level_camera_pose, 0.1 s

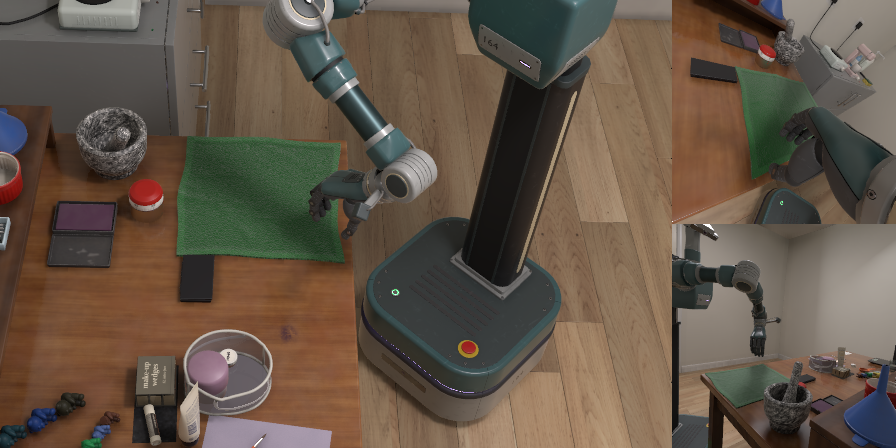R 94 1471 1244, -11 99 -2, -79 -8 61, 46, tips 15 17 124, 21 78 125, 4 77 125, -12 78 122, -28 80 109. Camera 1547, 5 76 64, 100 -7 0
R524868561489599498421492561046t500500500i500500500m500500500r500500500l500500500

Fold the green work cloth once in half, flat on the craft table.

R524871563489599498426493567045
